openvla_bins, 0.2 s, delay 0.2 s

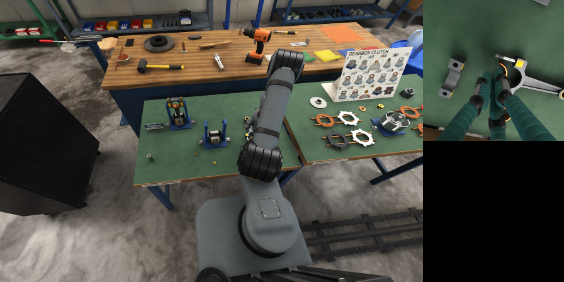R 252 -17 994, 1 54 84, -93 -31 21, 8. Camera 860, 0 -55 -83

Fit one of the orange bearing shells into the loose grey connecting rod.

127 121 135 128 128 128 18
